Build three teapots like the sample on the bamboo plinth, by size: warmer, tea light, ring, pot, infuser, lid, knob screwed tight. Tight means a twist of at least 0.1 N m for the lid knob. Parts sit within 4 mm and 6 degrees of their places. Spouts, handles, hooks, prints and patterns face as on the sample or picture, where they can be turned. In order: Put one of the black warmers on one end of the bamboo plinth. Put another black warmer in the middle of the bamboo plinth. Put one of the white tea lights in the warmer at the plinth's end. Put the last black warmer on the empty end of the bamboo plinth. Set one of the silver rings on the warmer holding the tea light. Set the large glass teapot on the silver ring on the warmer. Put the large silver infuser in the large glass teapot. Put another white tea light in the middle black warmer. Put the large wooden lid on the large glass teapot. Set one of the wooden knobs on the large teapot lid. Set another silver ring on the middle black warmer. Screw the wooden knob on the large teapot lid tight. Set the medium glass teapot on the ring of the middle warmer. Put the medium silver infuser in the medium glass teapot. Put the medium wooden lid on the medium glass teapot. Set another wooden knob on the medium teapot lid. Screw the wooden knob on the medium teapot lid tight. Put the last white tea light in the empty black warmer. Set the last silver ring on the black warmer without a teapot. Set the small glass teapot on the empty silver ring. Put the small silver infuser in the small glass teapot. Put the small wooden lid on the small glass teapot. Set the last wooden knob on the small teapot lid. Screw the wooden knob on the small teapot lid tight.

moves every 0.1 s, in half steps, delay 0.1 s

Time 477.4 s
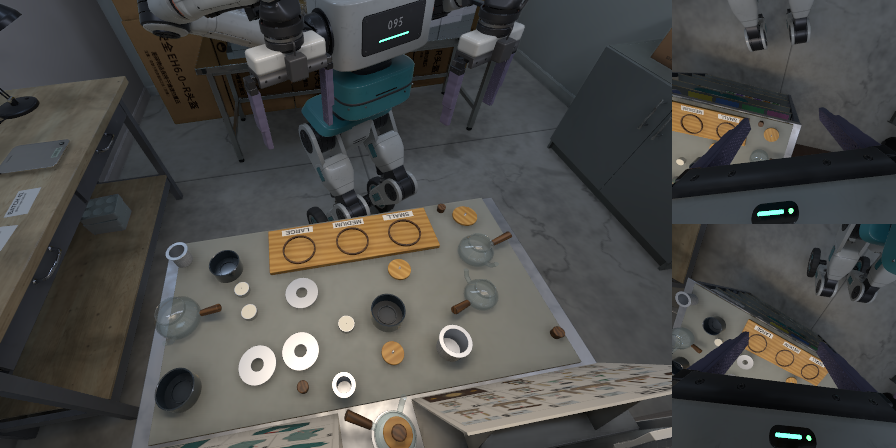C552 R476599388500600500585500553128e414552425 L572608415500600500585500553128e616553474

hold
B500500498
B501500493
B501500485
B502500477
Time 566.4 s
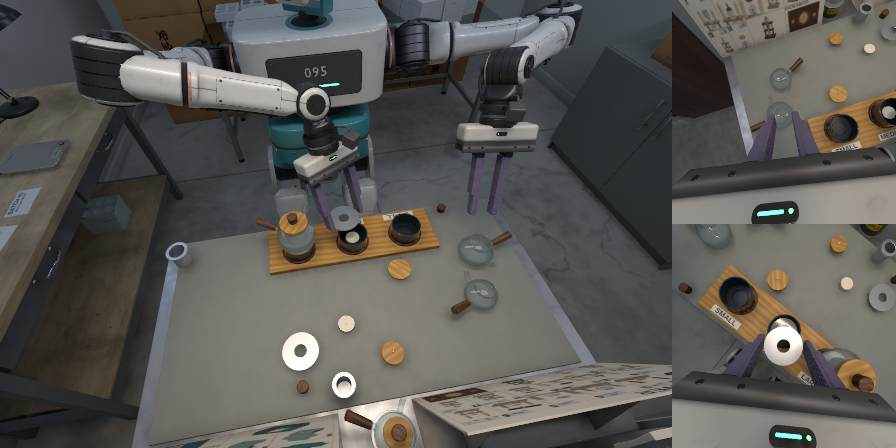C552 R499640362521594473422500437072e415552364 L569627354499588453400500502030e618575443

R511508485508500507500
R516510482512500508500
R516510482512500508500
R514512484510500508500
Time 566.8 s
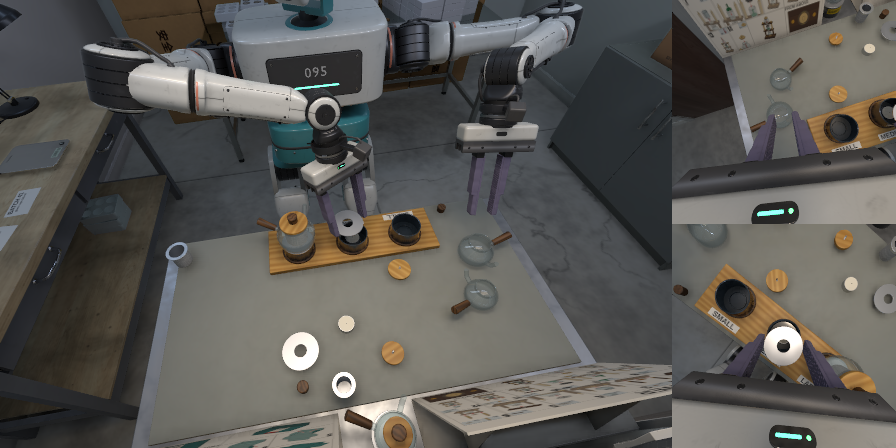C552 R502642359515597482422500437072e420555362 L569627354499588453400500502030e618575443

R511512487506500506500
R507512492
R504512495
R501510496e504498501
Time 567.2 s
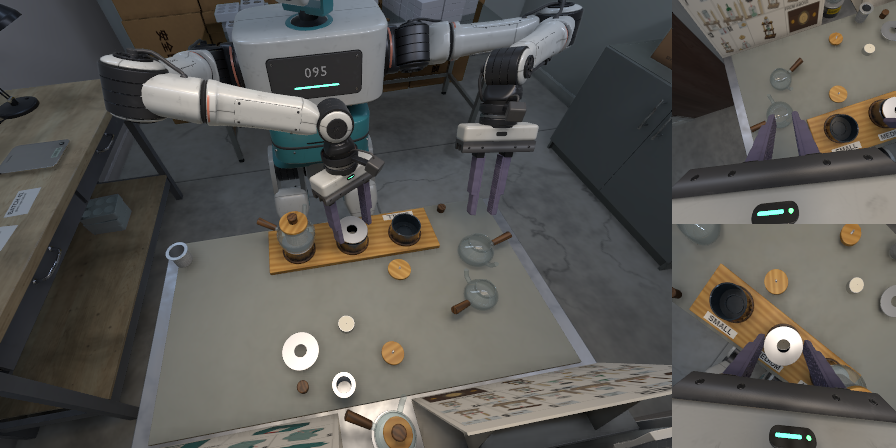C552 R503644357512598484422500437072e423557362 L569627354499588453400500502030e618575443

R501508496
R503504497493500496500
R501504498489500490500
R497504501485500487500
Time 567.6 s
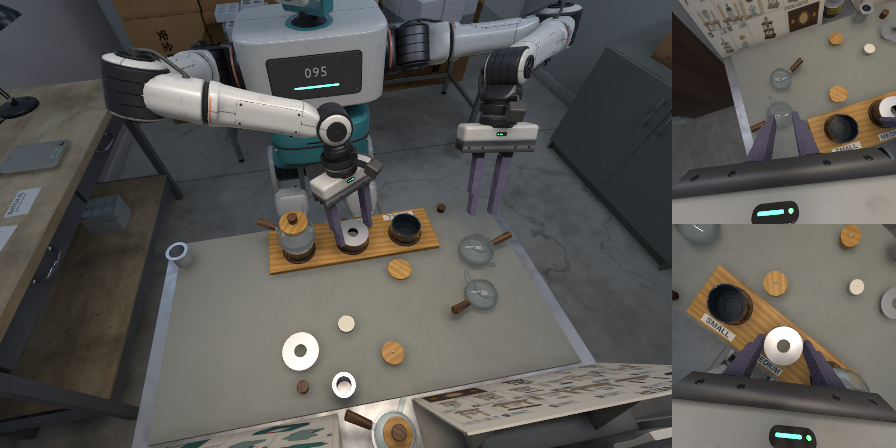C552 R504646356515597481422500437072e423557362 L569627354499588453400500502030e618576443

R497504503485500489500
R499504502492500493500
R500502500
hold
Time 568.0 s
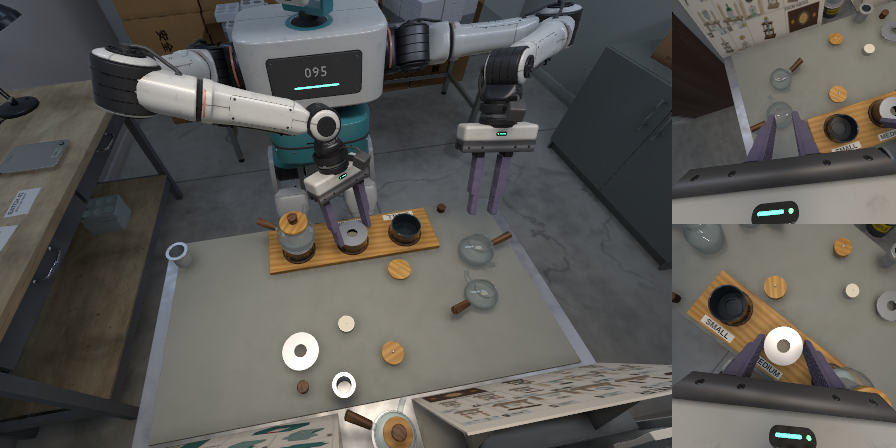C552 R504647356522594473422500437072e420556362 L569627354499588453400500502030e618576443

hold
R500502500500500500510
hold
hold
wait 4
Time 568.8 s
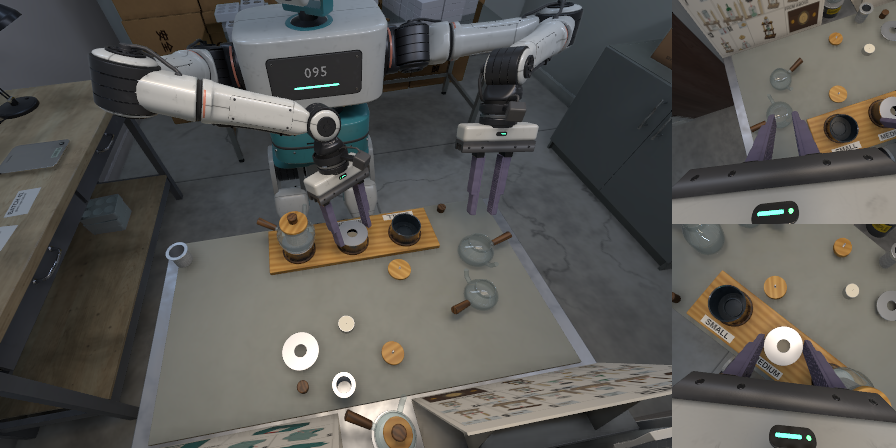C552 R504647356522594473422500437072e420556362 L569627354499588453400500502030e618576443

hold
L498496499500504500540
L490490499498510499540
L478488497498520499540
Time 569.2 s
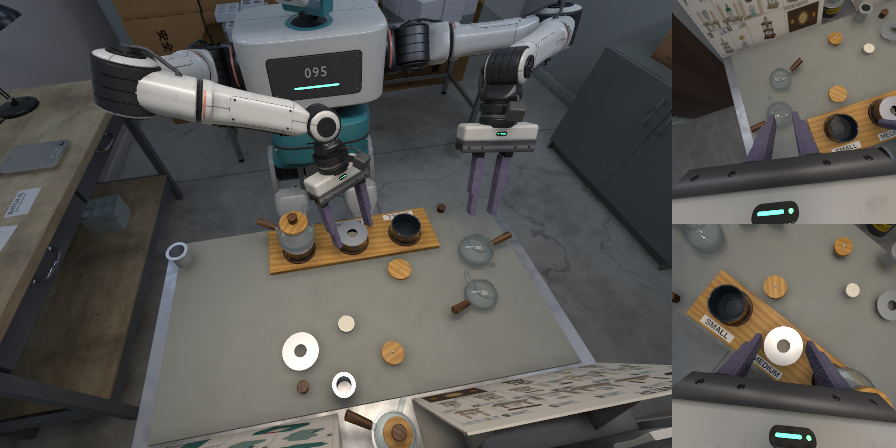C552 R503647356522594473422500437082e420556362 L569627354498588453400500503030e618576443

L465490497498530499540
L457494496496534501535
L453496495493536502500
L451496496492538504500e497494497
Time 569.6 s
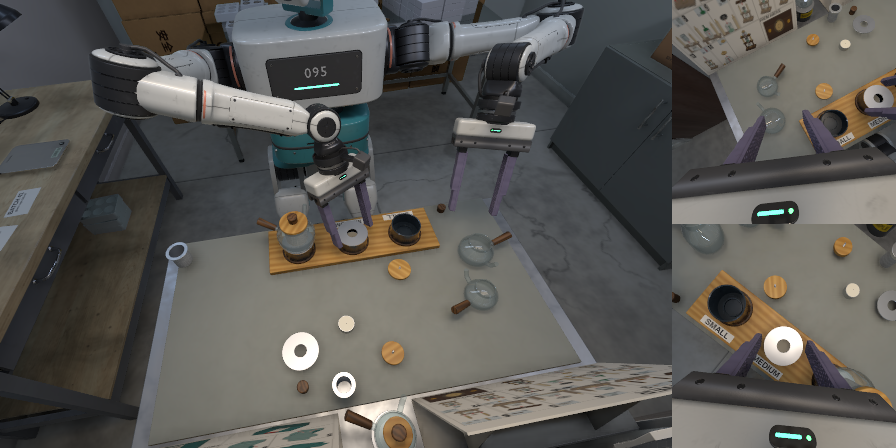C552 R503647356522594474422500437082e420556362 L562625353489587452403500523071e618575442

L449498496492538504500
R500490500 L449496496492536504500
R500478500500498500500 L449498496492536506500
R499466502501492503500 L449498496491536508500
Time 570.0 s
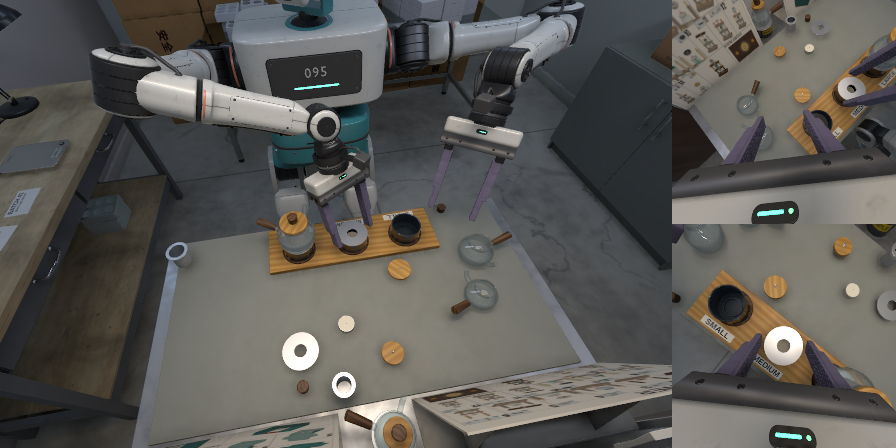C552 R504646356522594474422500437082e420556362 L551624352474584453413500549071e618574441

R501460503503484503500 L449498496491536508500
R501458503505478504500 L446498497491534508500
R499456504506476506500 L444498498491534509500
R495452503508474509460 L446498497490534511500
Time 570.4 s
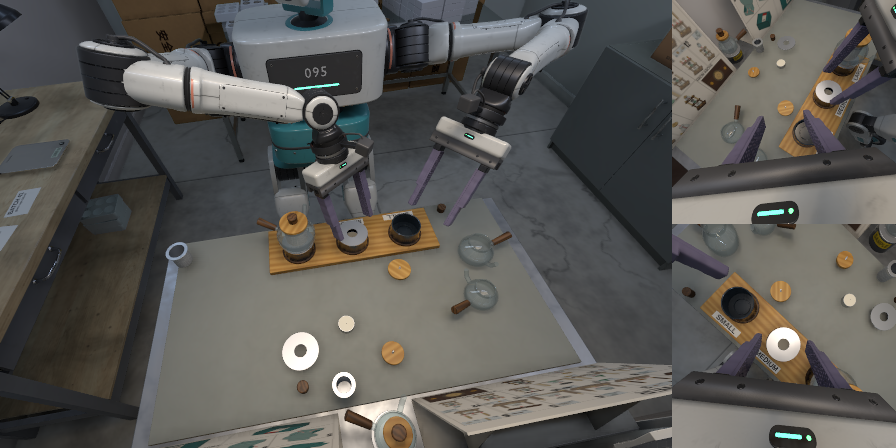C552 R504638357522595478430500429082e417553364 L540624351457579457429500571071e617574438

R495452503506472508460 L446498497491536514500
R491454501506472506460 L444498498491534514500
R487454500506472506500 L441498499491534514500e494502468
R482456498506474508500 L441498499492534516500e491502463
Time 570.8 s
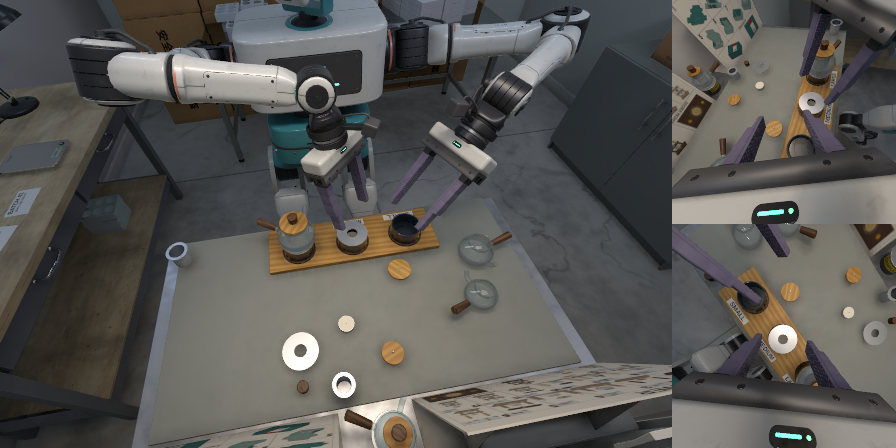C552 R502628357521597487446500416082e414552364 L527623351440572465450500587071e616575432

R473460497503474509473 L443498500492532516500
R468466496503472509500 L441498499494532519500
R462472494503472509500 L439498501494532519500
R456480492503474509500 L439498501495530521500
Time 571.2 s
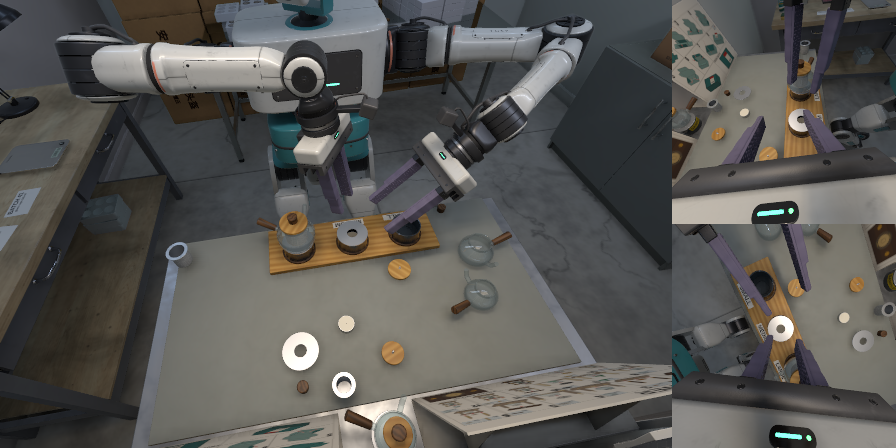C552 R497619357516598494464500407033e411551365 L515623351424562479473500596071e613577423

R452486492501474509500 L439496501497530522500
R450490492501472509500 L439496501496530524500
R450494492501472509500e475502506 L436498502498528525500
R450498492501474509500e477500507 L436500502499526527500
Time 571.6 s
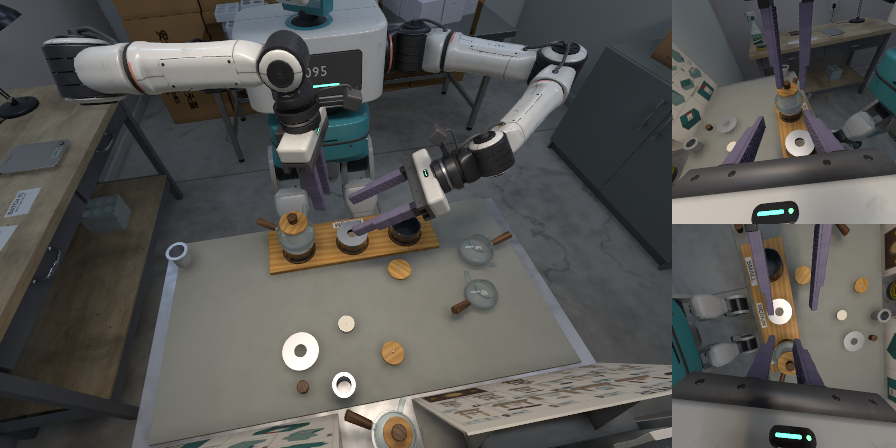C552 R487615355511599498484500401033e405553366 L501622351412548497496500600071e608584411

R448500491501474511500 L435500499501524528500
R451504490501474511500 L433504499503522528500e450554447
R456510492499476508500 L435508499504518531500e448554453
R468514494500480506500 L448512497504512527500e456554468
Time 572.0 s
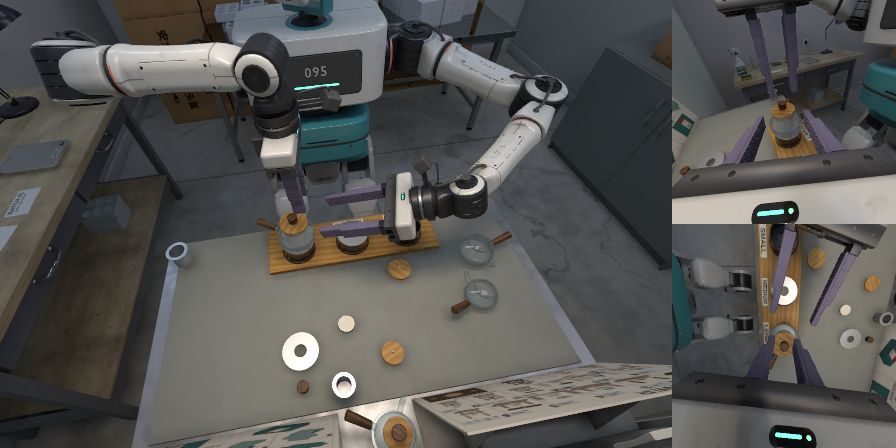C552 R476615353504600500505500400033e399553367 L486622351405528515515500599071e598595398

R482514496500486506500 L469518498504506520500
R494510498499492504500 L487516500503504511500
hold
L500502500499500502500
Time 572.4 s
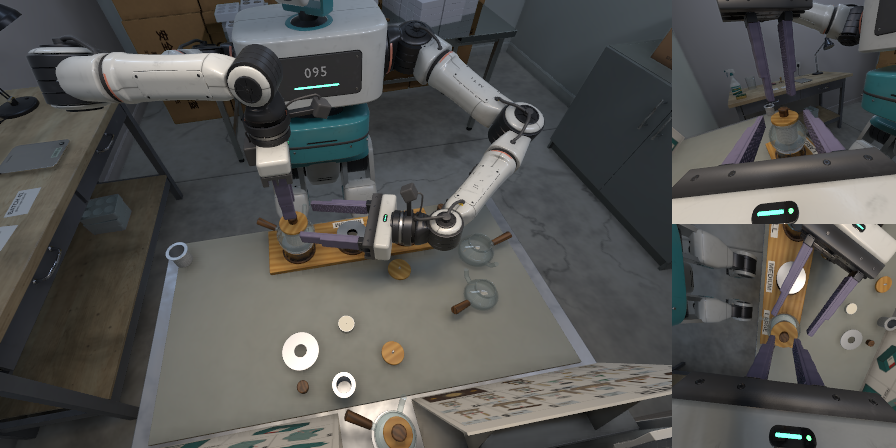C552 R471618352500600500516500401033e397555367 L479626351403513522522500597071e591605393

L500502500
hold
hold
L486506504
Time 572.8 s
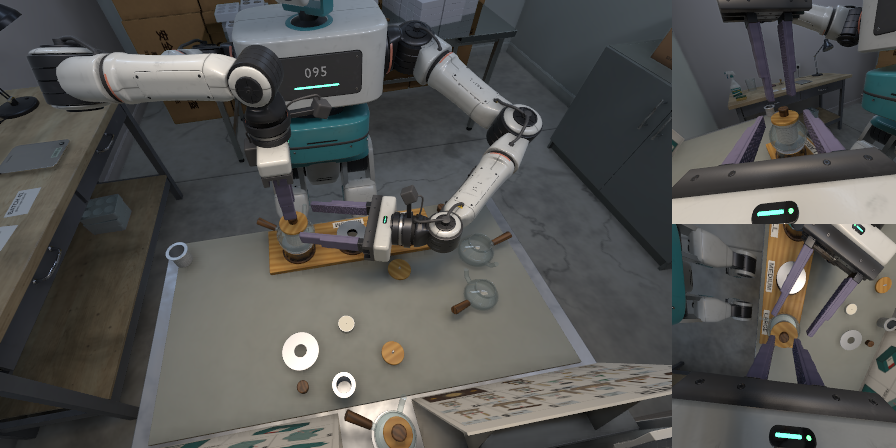C552 R471618352500600500516500401033e397555367 L479626351403512522522500597071e591606394

L473512506
L465514509
L464514507
L470512507
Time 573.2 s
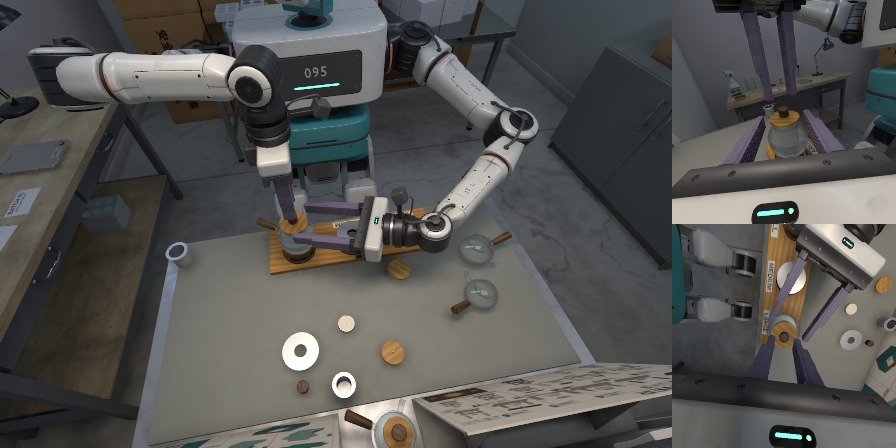C552 R471618352500600500516500401033e397555367 L474628352403512522522500597071e588607392

L480508504
L489504503
L494502500
L497502501
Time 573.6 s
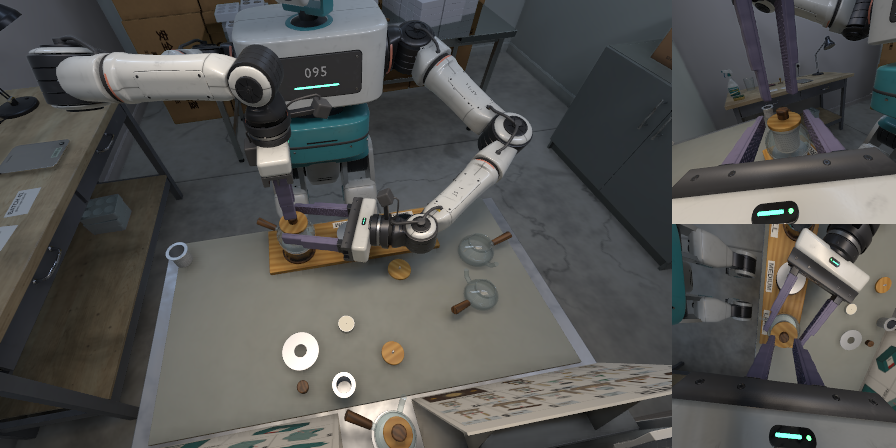C552 R471618352500600500516500401033e397555367 L469629353403512522522500597071e586609391

hold
hold
L500500500500500500483
hold
hold
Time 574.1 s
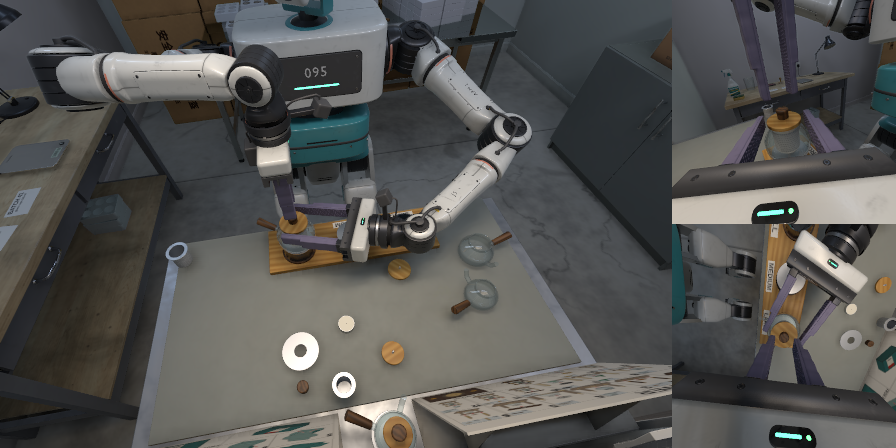C552 R471618352500600500516500401033e397555367 L469630353403512522522500597071e586609391

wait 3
L500500500500500500495
hold
hold
R500518500
R500532500
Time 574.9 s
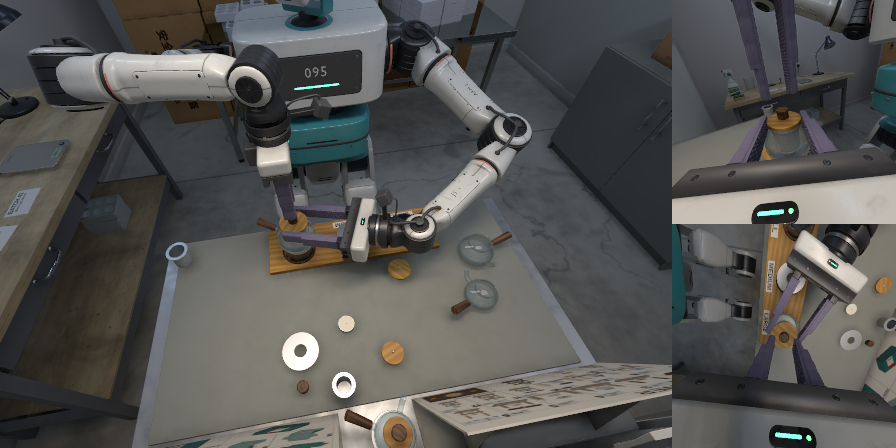C552 R471618352500600500516500401033e397555367 L468630353403512522522500598059e586609391

R497532501
R498524499
R500516500
R500510500
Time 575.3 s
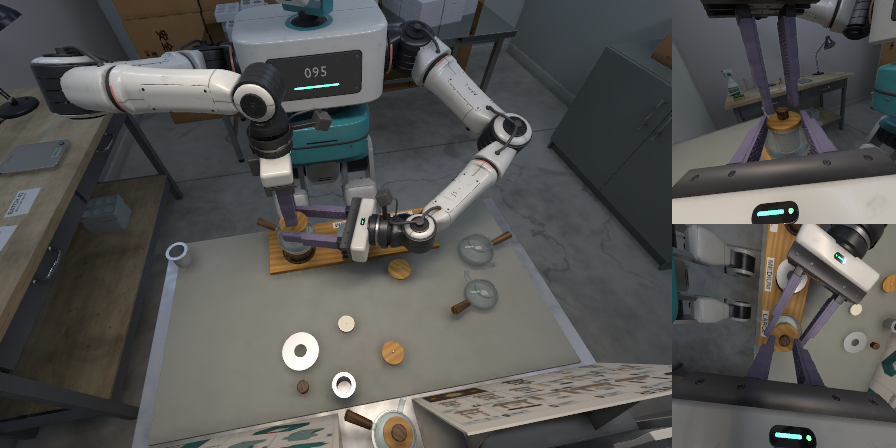C552 R471624352500600500516500401033e397558366 L468630353403512522522500598059e586609391

hold
hold
R500500500500500500482
hold
hold
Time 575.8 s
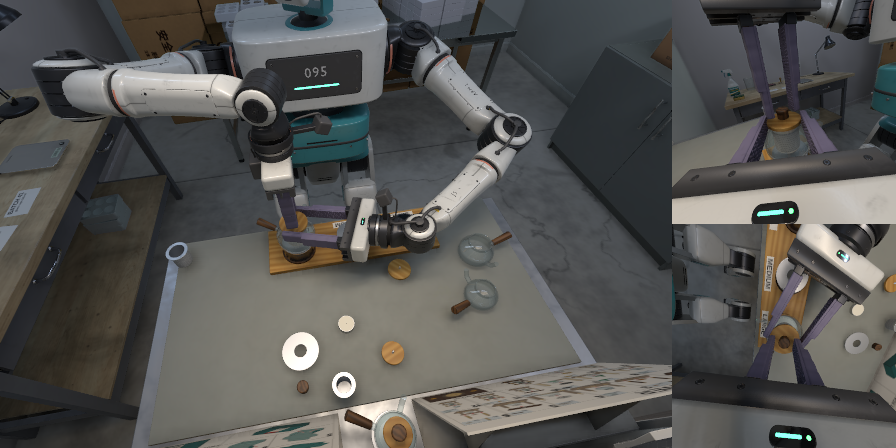C552 R471625352500600500516500401033e397559366 L468630353403512522522500598059e586609391

hold
hold
hold
R500500500500500500493
R500500500500500500504
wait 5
R500500500500544500500
R500500500500588500500
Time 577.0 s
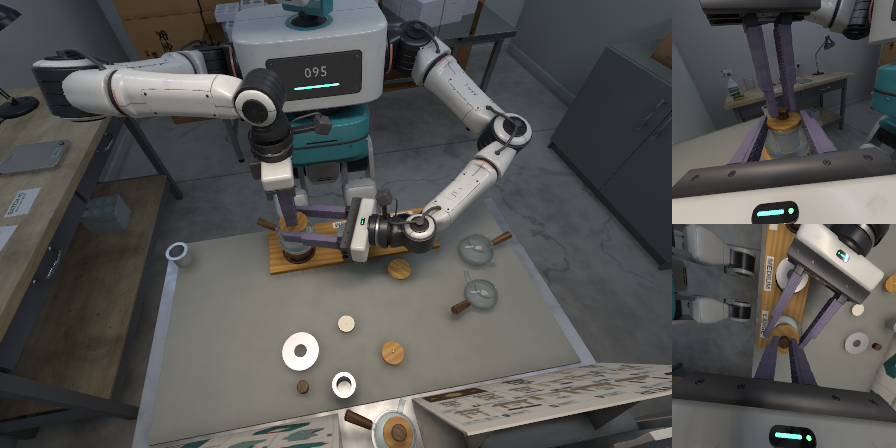C552 R471625352500600500516500401020e397559366 L468630353403512522522500597059e586609391

R500500500500604500500e503476509
R500500500500604500500
R499500502500606500500
R497500501500606500500 L499500502
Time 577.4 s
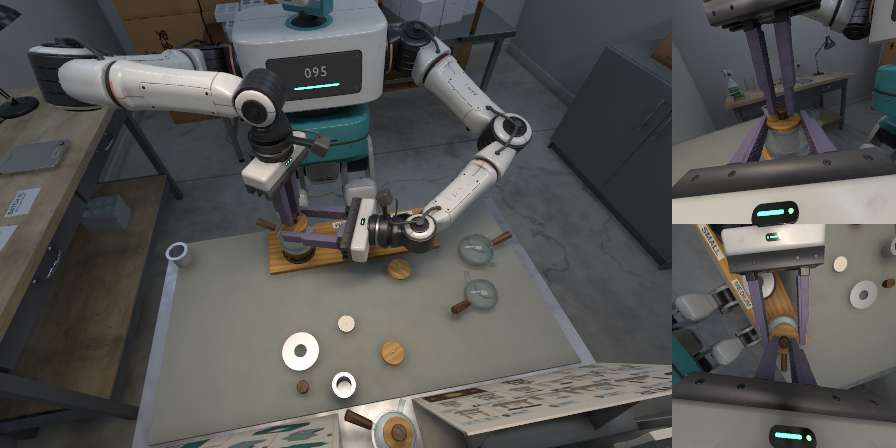C552 R471625352500600500447500415020e397554367 L468630353403512522522500598059e586609391

R498500499500604500500e504472512
R498500499499604502500
R498500499499606502500 L501500503500500500500
R498500499500606500500
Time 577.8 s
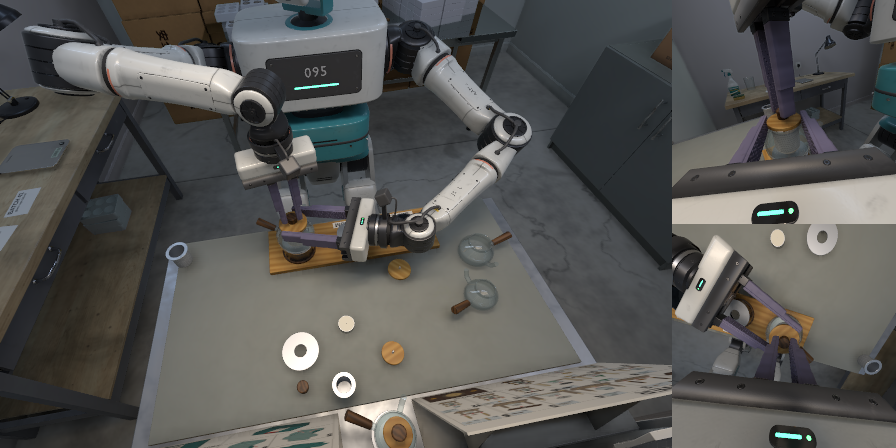C552 R471625353500600500402500478020e398549370 L468630353403512522522500598059e586609391

R498500499500606500500
R498500499499606502500e511470516
R496500499499606502500
R496500499499604502500
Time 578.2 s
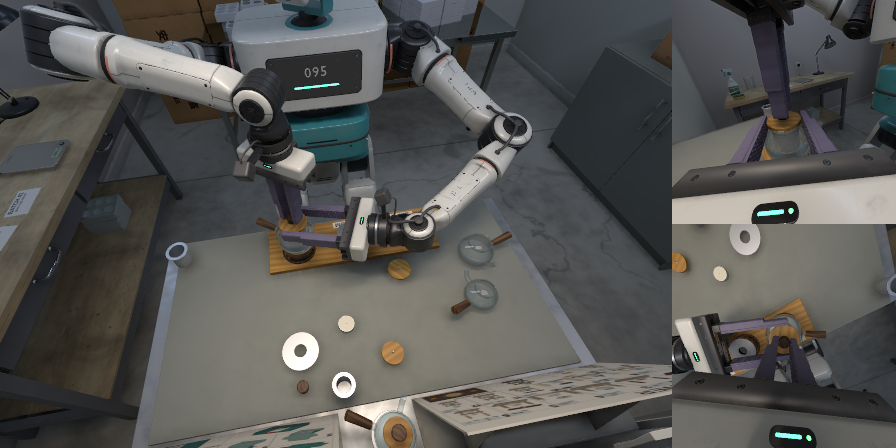C552 R471625353501600500416501555020e399544372 L468630353403512522522500598059e586609391

R496500499499604502500
R496500499501598503500
R496500499501562503500
R496500499499522502500 L503500499
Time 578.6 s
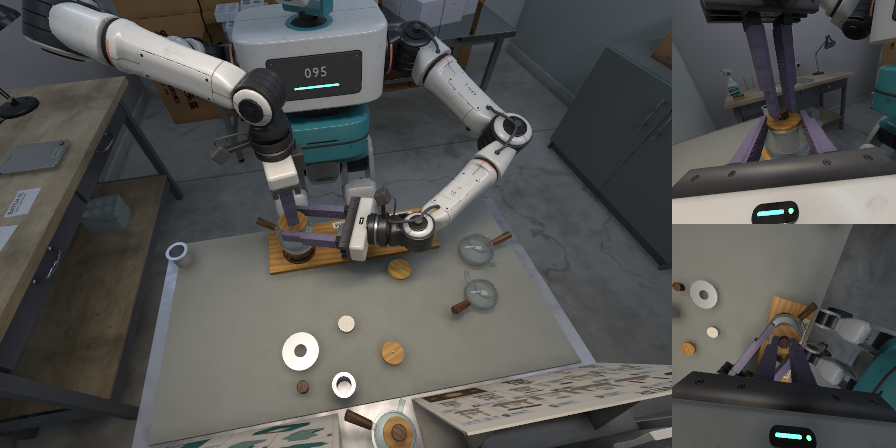C552 R471625353501600500478500597020e402539376 L468630353403512522522500598059e586609391

hold
hold
R500500500500500500500
hold
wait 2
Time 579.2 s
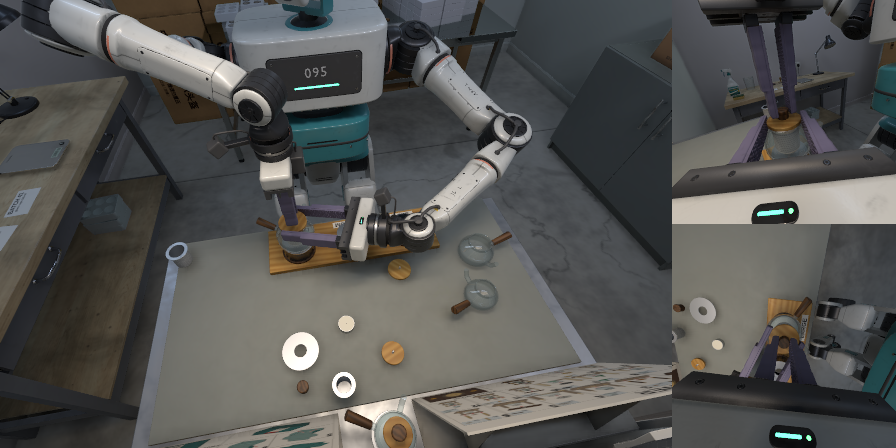C552 R471625353501600500488500599020e402538376 L468630353403512522522500598059e586609391

R500500500500500500500
hold
hold
hold
R500500500500500500510
R500500500500500500509
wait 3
R498500499499472502500
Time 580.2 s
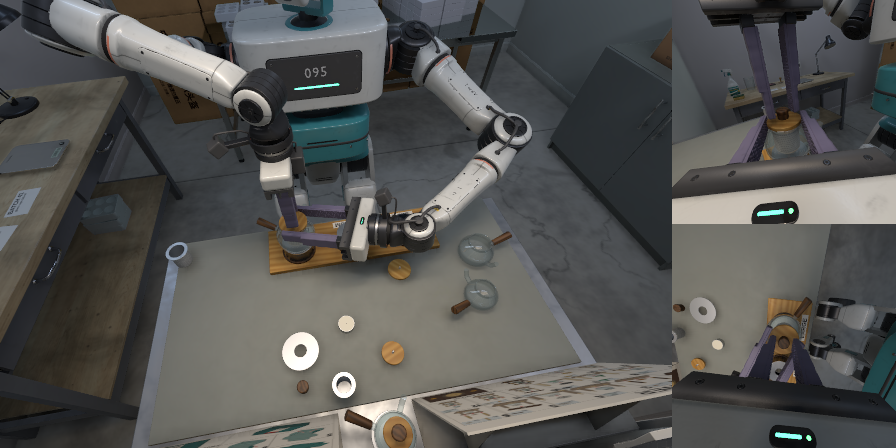C552 R471625353501600500488500599030e402538376 L468630353403512522522500598059e586609391

R496498501499428502500
R498498499500402500500
R498500499500394500500
R500500500500394500500
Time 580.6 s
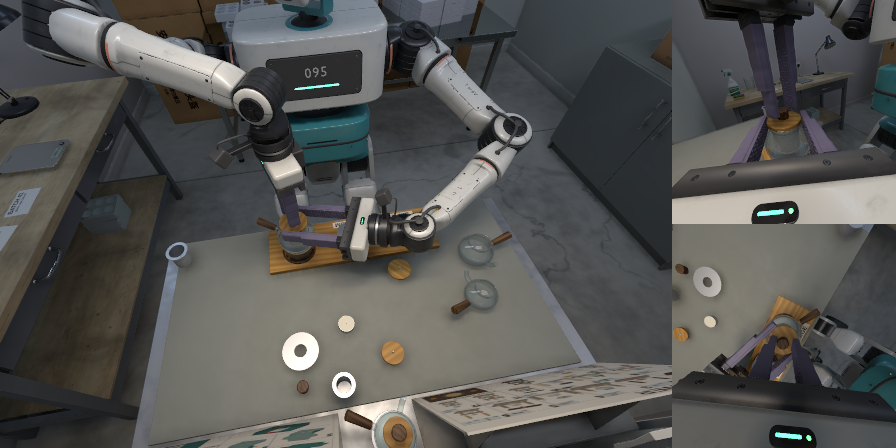C552 R471625353500600500446500584029e400542374 L468630353403512522522500598059e586609391

R500500500500394500500
R500500500500394500500e496522488
R500500500500394500500
R500500500500394500500
